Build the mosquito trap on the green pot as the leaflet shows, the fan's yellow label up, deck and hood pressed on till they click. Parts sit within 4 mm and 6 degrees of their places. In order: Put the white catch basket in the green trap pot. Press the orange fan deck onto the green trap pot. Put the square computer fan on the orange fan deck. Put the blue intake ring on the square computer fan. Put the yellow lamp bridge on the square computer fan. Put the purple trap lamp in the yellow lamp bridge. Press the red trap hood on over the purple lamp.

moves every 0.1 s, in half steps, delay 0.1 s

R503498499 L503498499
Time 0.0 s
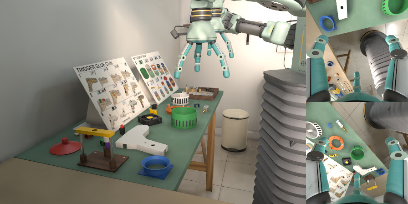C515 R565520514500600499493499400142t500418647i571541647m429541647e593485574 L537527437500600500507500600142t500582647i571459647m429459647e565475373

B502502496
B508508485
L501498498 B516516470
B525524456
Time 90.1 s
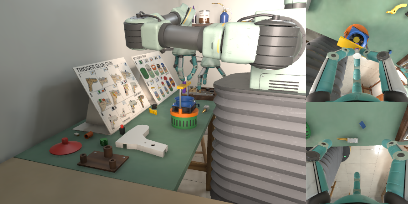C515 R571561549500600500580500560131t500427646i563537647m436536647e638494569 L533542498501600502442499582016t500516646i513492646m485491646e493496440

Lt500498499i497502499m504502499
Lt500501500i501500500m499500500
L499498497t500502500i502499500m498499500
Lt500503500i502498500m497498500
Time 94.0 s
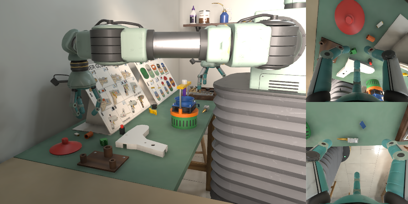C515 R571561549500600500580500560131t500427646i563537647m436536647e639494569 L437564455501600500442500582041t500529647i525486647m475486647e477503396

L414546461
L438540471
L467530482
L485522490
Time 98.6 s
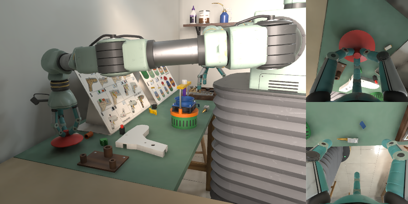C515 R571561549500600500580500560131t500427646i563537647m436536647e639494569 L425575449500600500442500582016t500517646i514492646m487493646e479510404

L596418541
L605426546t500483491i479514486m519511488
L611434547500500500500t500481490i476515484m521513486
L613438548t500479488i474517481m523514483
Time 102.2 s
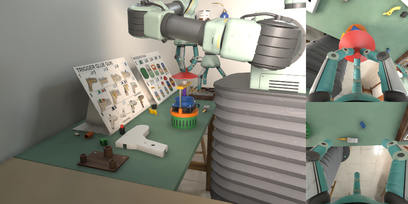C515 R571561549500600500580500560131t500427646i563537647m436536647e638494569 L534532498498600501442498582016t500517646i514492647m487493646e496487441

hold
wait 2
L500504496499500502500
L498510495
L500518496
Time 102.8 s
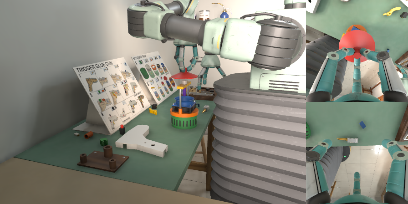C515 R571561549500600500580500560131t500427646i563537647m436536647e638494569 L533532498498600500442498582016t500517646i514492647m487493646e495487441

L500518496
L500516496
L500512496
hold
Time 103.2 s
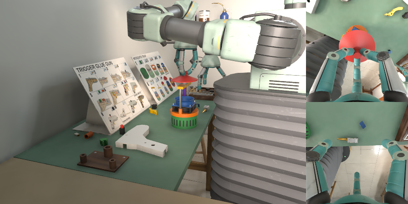C515 R571561549500600500580500560131t500427646i563537647m436536647e638494569 L533535498497600500442498582016t500517646i514492647m487493646e495489441

hold
hold
L501506498t501484492m515510491
L501514498
L501522498
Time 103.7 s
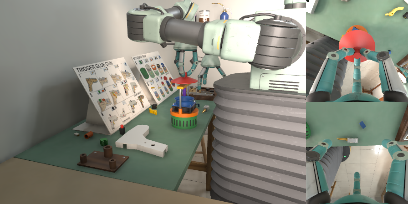C515 R571561549500600500580500560131t500427646i563537647m436536647e638494569 L533537498497600500442498582016t500517646i514492647m487493646e495490441

L502524496
L500522496e498526504
L500522496t501483491i481515487m516510490
L499522497t501481490i479516485m519511488
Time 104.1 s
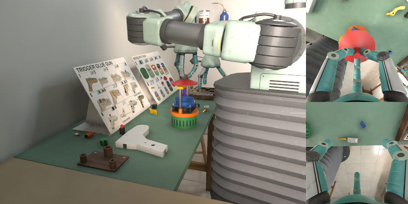C515 R571561549499600500580500560131t500427646i563537647m436536647e638494569 L533539498497600501442498582015t500517646i514492646m487493645e495492441

L499520497t500480490i475514483m523513485
L499510497t500479489i474515482m524513484
L500502496
L500492496
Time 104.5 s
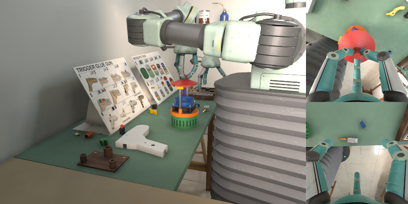C515 R571561549500600500580500560131t500427646i563537647m436536647e638494569 L533540498497600501442497582015t500517646i513492646m487493645e494493441

L500484496
L502482496
L502480496t500485493i480512488m518510489
Li481512488m517509490
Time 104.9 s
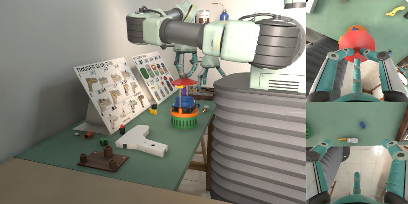C515 R571561549500600500580500560131t500427646i563537647m436536647e638494569 L533538498497600500442498582015t500517646i513492646m487493645e495492441

hold
hold
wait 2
L500502496
L502508496
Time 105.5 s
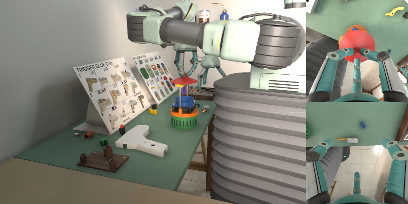C515 R571561549500600500580500560131t500427646i563537647m436536647e638494569 L533537498497600500442498582016t500517646i514492646m487493646e495491441

L500510496
L502510496t500488495i485509492m513507493
Lt500496499i495503498m505503498
Lt500501500i501500500m499500500
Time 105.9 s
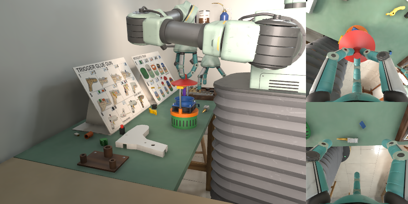C515 R571561549500600500580500560131t500427646i563537647m436536647e638494569 L533539498497600500442498582016t500517646i514492646m487493646e495492441

Lt500502500i502499500m498499500
Lt500503499i503499499m498498499
Lt500504499i503498499m497498499
L499498497t500505500i505497500m495497500
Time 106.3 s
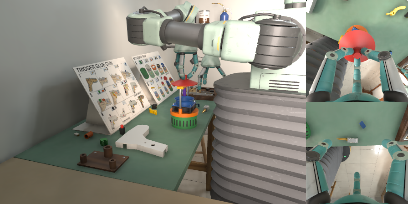C515 R571561549500600500580500560131t500427646i563537647m436536647e638494569 L533539498497600500442498582022t500520646i516491646m485491646e495493441

L499498497t500503500
L499496497t500504500i505497500m494497501
L499486497t500511500i511494500m489493501
L500472496t500519500i517491500m483490500
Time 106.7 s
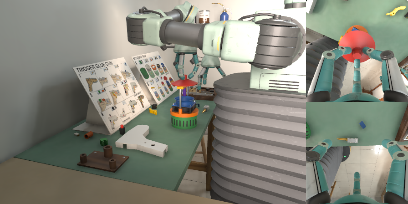C515 R571561549500600500580500560131t500427646i563537647m436536647e638494569 L533539498497600500442498582034t500525646i521487646m479488646e495493441

L500448496i514492500m486491500
L499430493t500509500
L492422482
L482424463
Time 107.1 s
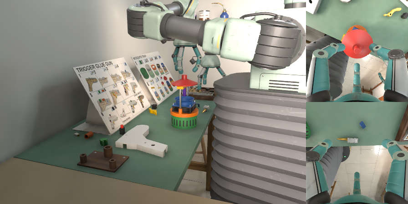C515 R571561549500600500580500560131t500427646i563537647m436536647e638494569 L533531497497600500442498582068t500543646i536479647m464479646e495487441

L466434436
L454446416e464472424
L446460402e458482409
L444474402e457496406
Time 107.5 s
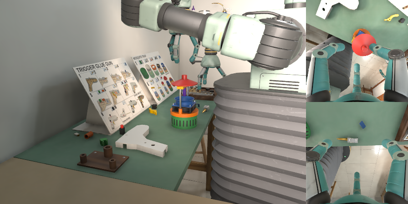C515 R571561549500600500580500560131t500427646i563537647m436536647e638494569 L527520487497600501442498582069t500543646i537479646m463478646e492479432

L454486416
L465492438
L477496458
L486496472
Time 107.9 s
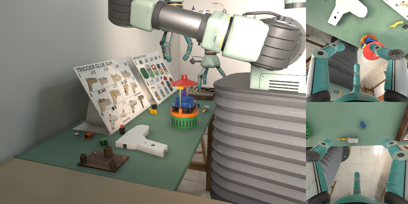C515 R571561549500600500580500560131t500427646i563537647m436536647e638494569 L519518474497600501442498582069t500543646i537479646m463478646e486479418

hold
hold
hold
hold
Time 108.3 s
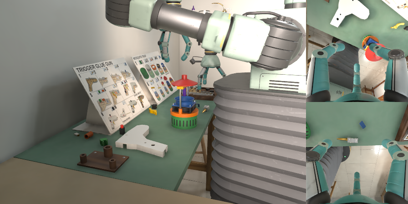C515 R571561549500600500580500560131t500427646i563537647m436536647e638494569 L518518472497600500442498582069t500543646i537479646m463478646e485479414

hold
hold
hold
hold
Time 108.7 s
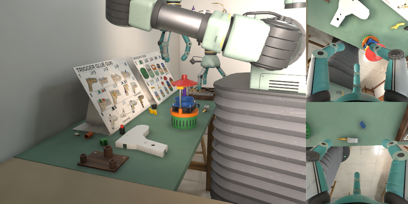C515 R571561549500600500580500560131t500427646i563537647m436536647e638494569 L518518472497600500442498582069t500543646i537479646m463478646e485479414

hold
hold
hold
hold
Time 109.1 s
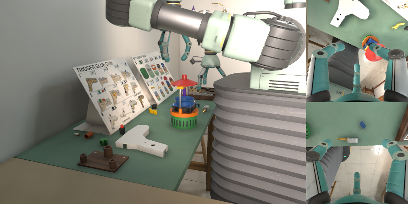C515 R571561549500600500580500560131t500427646i563537647m436536647e638494569 L518518472497600500442498582069t500543646i537479646m463478646e485479414

done
